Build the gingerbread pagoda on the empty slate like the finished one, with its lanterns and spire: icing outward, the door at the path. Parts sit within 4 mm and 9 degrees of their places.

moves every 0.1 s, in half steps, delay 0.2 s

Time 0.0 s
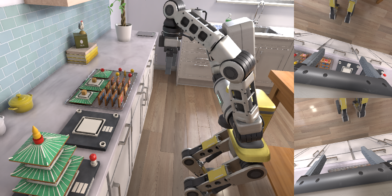C533 R538600503500600500489500401110e593567544 L520577430500600500489500401110e571557392

hold
R500496500 L500496500
R500488500e500488500 L500488500e500488500
R500478500e500476500 L500478500e500474498
R500466500e500464500 L500466500e500462498
R500456500e500458500 L500456500e500460502
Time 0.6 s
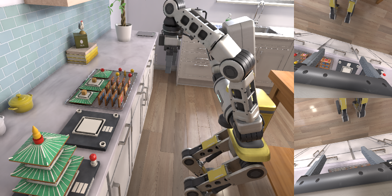C533 R538597503500600500489500401110e593565544 L520574430500600500489500401110e571554392

R500448500e499456498 L500448500e506456516
R500450500e499456498 L500450500e511456521
R500456500e500458498 L500454500e508456510
R500460500e500458500 L500460500e502458500
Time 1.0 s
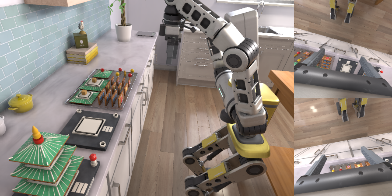C533 R538586503500600500489500401110e593555543 L520563430500600500489500401110e572545395

R500460500e500460500 L500458500e502458500
R500460500e500460502 L500460500e496460493
R500460500e500458500 L500460500e495460495
R500460500e500458500 L498460500e500458500
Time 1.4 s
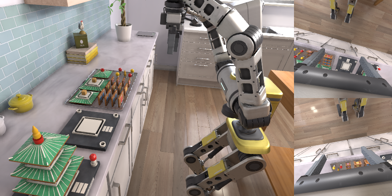C533 R538577503500600500489500401110e593546543 L520554430500600500489500401110e572536395

R500458500e500458500 L500458500e501458502
R500458500e500458500 L501458502e500458498
R500458500e500458500 L500458500e501458502
R500460500e500458500 L498460500e497460497
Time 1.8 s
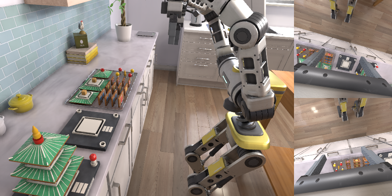C533 R538568503500600500489500401110e593537543 L520545430500600500489500401110e571527394

R500458500e500458500 L500458500e499458498
R500456500e500458500 L500458500e502456500
R500458500e500458500 L500458500e499458498
R500466500e501460502 L500466500e492460484
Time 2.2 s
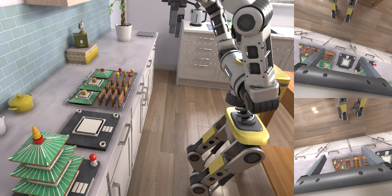C533 R538559503500600500489500401110e593528543 L520536430500600500489500401110e571517394

R500476500e501466504 L500476500e494464482
R500488500e501482502 L500488500e500480492
hold
L500498500
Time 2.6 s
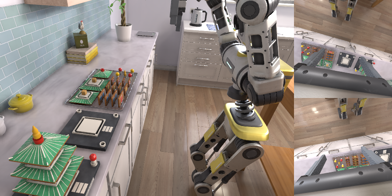C533 R538554503500600500489500401110e593521544 L520531430500600500489500401110e571510392

hold
hold
L502500499
L508506494e503498480
L516514483e506496458
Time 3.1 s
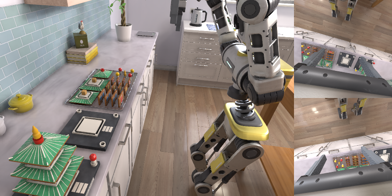C533 R538554503500600500489500401110e593521544 L520531430500600500489500401110e571511392

L529528466e514498427
L545540451e518504402
L558550440e517518383
L563558435e512534377
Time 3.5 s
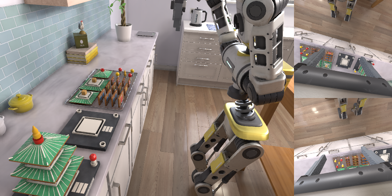C533 R538554503500600500489500401110e593521544 L525535425500600500489500401110e574511377

L564562432e505550382
L566562432e499562388
L566560432e500568399
L565560430e506574409
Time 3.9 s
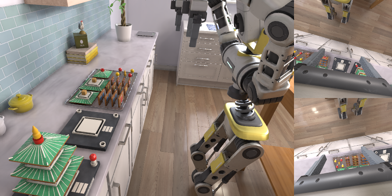C533 R538554503500600500489500401110e593521544 L539548411499600501489500401110e575521351

L565562430e510580418
L564560433e514584425
L561554439e513580437
L552548447e516572450
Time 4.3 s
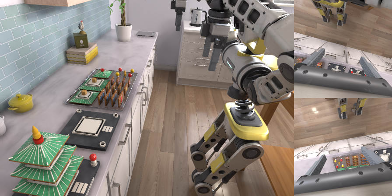C533 R538554503500600500489500401110e593521544 L553561396499600501489501401110e578538332

L536534462e512554468
L522520477e509532482
L511508490
hold
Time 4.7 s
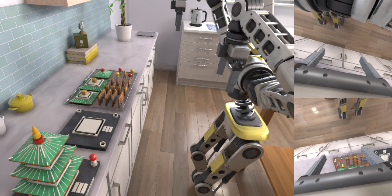C533 R538554503500600500489500401110e593521544 L562570386499600501489501401110e581550324

hold
hold
R500502500
R501512504500500498500
R501532513499500496500e488526524
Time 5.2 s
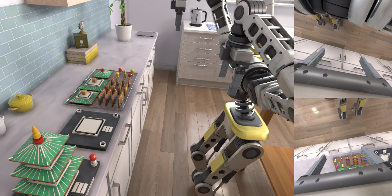C533 R538554503500600500489500401110e593521544 L563571385500600500489500401110e581550324

R503556521500500494500e479546542 L500500500
R509574529500498492500e480560555
R515588532498500493500e485572560
R520596536497502495500e492586564
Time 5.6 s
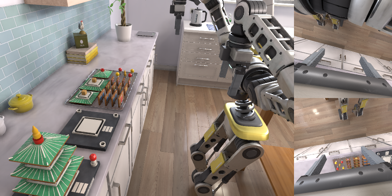C533 R539563506504600500489500401110e590529552 L563571385500600500489500401110e581550324

R526598537499504498500e503594565
R532596539500508502500e515596557
R534588535501510504500e529590550
R535576531500512506500e535582540
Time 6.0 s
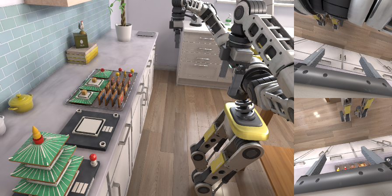C533 R543583514506600498487499401110e590549565 L563571385500600500489500401110e581550324

R533562527502512507500e538566530
R528548521503512505500e536548521
R519532513503508503500e525532515
R511516507501504502500
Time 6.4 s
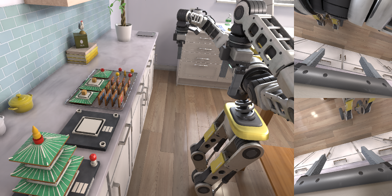C533 R551599521501600499478500402110e598564572 L563571385500600500489500401110e581550324

hold
hold
R500500500
B500500503
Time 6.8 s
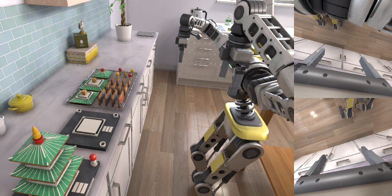C533 R553602522500600500475500403110e600566573 L563571385500600500489500401110e581550324

B502500511
B503500522
B505500533
B506500543
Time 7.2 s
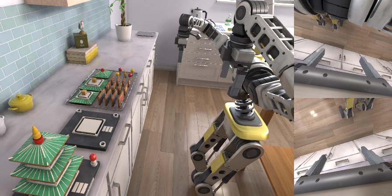C533 R550602520500600500478500402110e595566572 L565571384500600500492500400110e584550323

R499500498 L500500498 B507500551
B508501559
B509501566
B510501571
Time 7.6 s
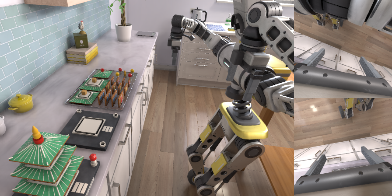C533 R536602508500600500493500400110e573566567 L571571376500600500507500400110e600550319

B511500575
B511501578
B511501580
L502500499 B511501580
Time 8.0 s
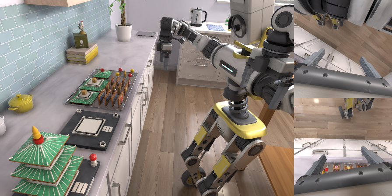C533 R519602488500600500516500401110e542566554 L583571367500600500529500404110e624551318

B511501579
B510501576
B510500571
B509500565
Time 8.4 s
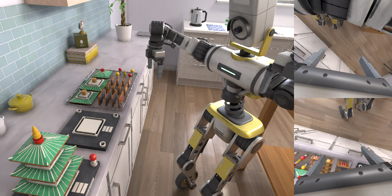C533 R507602463500600500539500408110e514566532 L598571360500600500551500414110e649551322

L498500501 B508500559
B507501551
B506501542
B505500532
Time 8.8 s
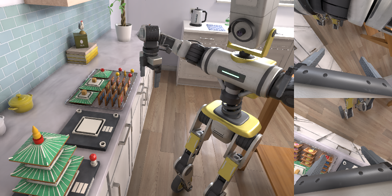C533 R502602442500600500555500416110e496566512 L610571358500600500566500425110e667550330

R500500502 B503500522
B502500512
L500500500 B502500501
B505500490
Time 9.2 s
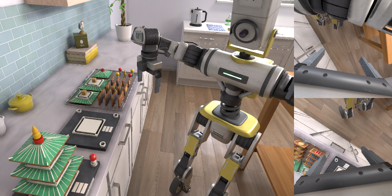C533 R501602434500600500561500421110e490566502 L615571357500600500571500430110e674550333

R498500501 B510500478
R498500501 L496500499 B516499468
B522499458
B527499448
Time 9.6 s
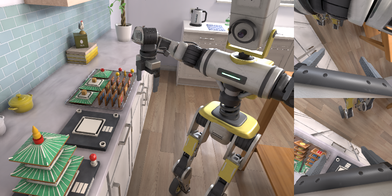C533 R498602437500600500556500417110e491566506 L607571354500600500567500426110e664550327

L498500500 B531498440
B534498433
R500502502 B536498428
B538497424
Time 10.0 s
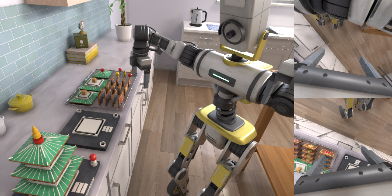C533 R489602447500600500541500409110e495566517 L582571346500600500553500415110e634550309

B539497422
R500500502 L498500501 B539497421
B539497422
B538497425
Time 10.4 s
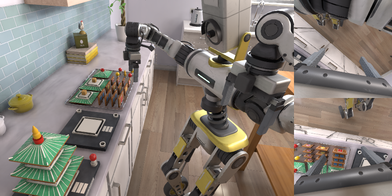C533 R481602463500600500518500402110e503566530 L548571343500600500532500405110e590550295

B536498430
B532498436
B529498443
R500500500 B524499451
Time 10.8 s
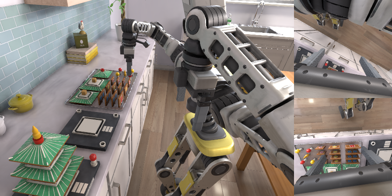C533 R477602479500600500497500400110e513566539 L516571348500600500511500401110e547550292

L502500500 B520499460
B515500471
B509500482
R500500498 L502500499 B503500492
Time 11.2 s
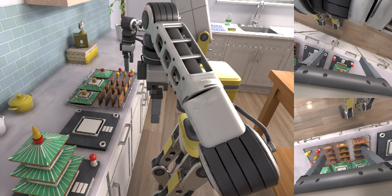C533 R476602489500600500484500401110e519566544 L499571353500600500498500400110e523550294

hold
hold
hold
hold
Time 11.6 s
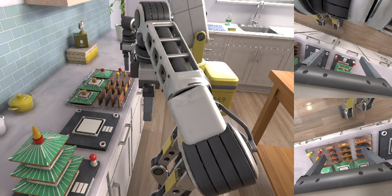C533 R477602489500600500483500401110e520566544 L498571354500600500497500400110e520550294

hold
hold
R497492505500500500460
R492486515500500502460
R483498537502500509460
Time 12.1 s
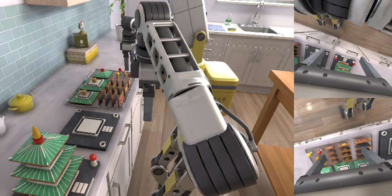C533 R477602489500600500483500401109e520566544 L498571354500600500497500400110e520550294

R471518559502500515466
R460538577505500522500
R454550587505500528500
R450554593506500532500
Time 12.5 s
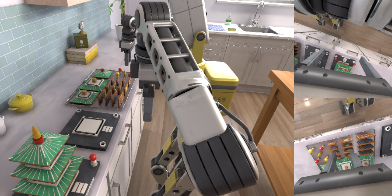C533 R472603499492600501483499401036e528571546 L498571354500600500497500400110e520550294

R450556595506500532500
R450556595506498532500
R453554591506498532500
R461552575506500526500
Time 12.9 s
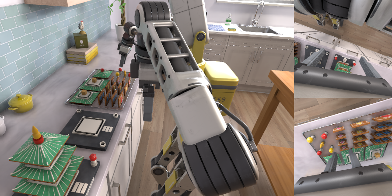C533 R461615519470595505483500401036e542579547 L498571354500600500497500400110e520550294

R470550556504500517500e524514496
R482540533501500511500
R493528511
R500516500
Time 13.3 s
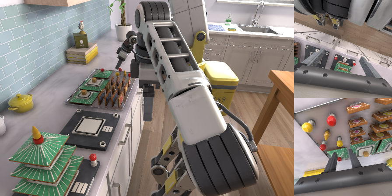C533 R453626534455589508484500401036e548582547 L498571354500600500497500400110e520550294

hold
hold
hold
R500508498
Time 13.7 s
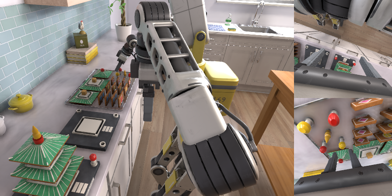C533 R453629534454588508484500401036e549582547 L498571354500600500497500400110e520550294

R499518498
R498532500
R500538502
R500534500
R500524500
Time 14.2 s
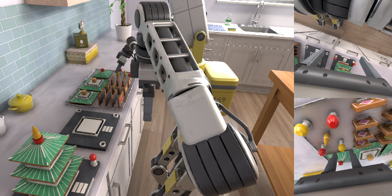C533 R453634534454588508484500401036e548582547 L498571354500600500497500400110e520550294

R500512500
hold
hold
R500498500500500500485
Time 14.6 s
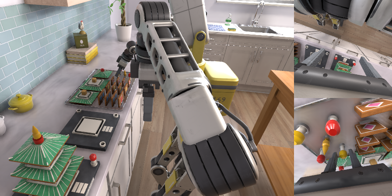C533 R453639534454588508484500401036e548582547 L498571354500600500497500400110e520550294

hold
R500500500
hold
R500498500
R500486500
R500468500
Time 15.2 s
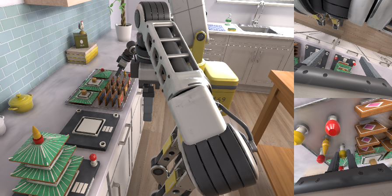C533 R453638534454588508484500401023e548582547 L498571354500600500497500400110e520550294

R500438500
R498414493
R486420457
R473442417
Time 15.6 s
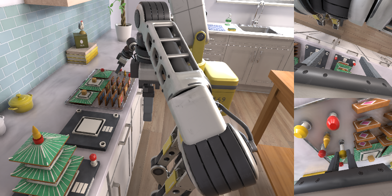C533 R453629534454588508484500401023e548581547 L498571354500600500497500400110e520550294

R463470392
R461490381
R461500375e392462486
R461502375e383458473
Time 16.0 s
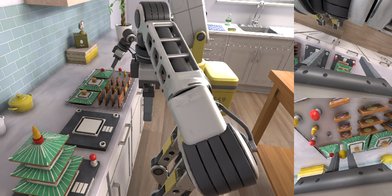C533 R447618515454588508484500401023e532576547 L498571354500600500497500400110e520550294

R461500377e379456458
R461504375
R461502377
R461502375
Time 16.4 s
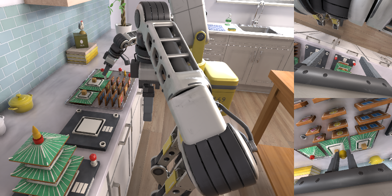C533 R439618488454588508484501401023e506567539 L498571354500600500497500400110e520550294

R461502375e397474408
R461502375
R461504375
R461508375
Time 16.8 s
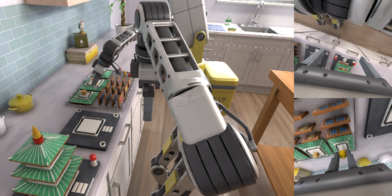C533 R430619462454588508483500401023e483562519 L498571354500600500497500400110e520550294

R461512375
R461512375
R461512377
R459512376
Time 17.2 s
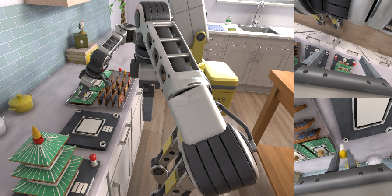C533 R422621434454589508483500401023e469563494 L498571354500600500497500400110e520550294

R459512376
R460514379
R465520390
R471526410
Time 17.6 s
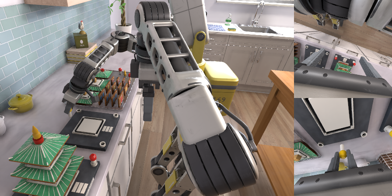C533 R413624408454589508483500401023e466568466 L498571354500600500497500400110e520550294

R481530450
R492530484
R496520501
hold
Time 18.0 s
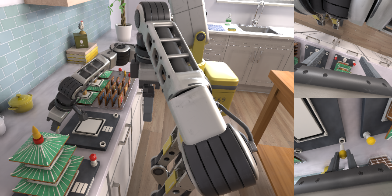C533 R409630392454589508483500401023e468574450 L498571354500600500497500400110e520550294

hold
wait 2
R500502500
R500506500
R502508500
